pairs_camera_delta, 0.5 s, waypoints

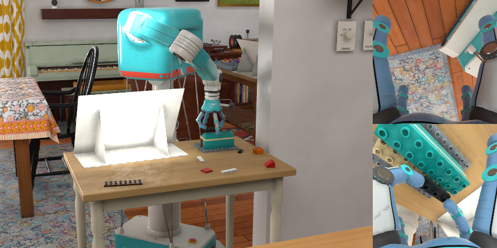R 103 20 2141, -1 97 22, -96 5 -28, 39, tips 0 -26 111, 81 0 120, 0 26 111, -87 0 116. L -76 210 2860, 5 98 17, 78 7 -62, 126, tips 0 73 123, 73 0 123, 0 -73 123, -73 0 123. Base. Camera 1339, 0 -97 -23

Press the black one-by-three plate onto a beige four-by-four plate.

R: position x=+0 y=+16 z=+11 rotation rx=+0.5 ry=-0.5 rz=-0.1 grip=-15 thumb thumb_x=+0 thumb_y=+4 thumb_z=-2 index index_x=+0 index_y=+0 index_z=+0 middle middle_x=+0 middle_y=-6 middle_z=-3 ring ring_x=+0 ring_y=+0 ring_z=+0 | L: position x=+0 y=+0 z=+0 rotation rx=+0.0 ry=+0.0 rz=+0.1 | base forward=+0 left=+0 turn_left=+0.0
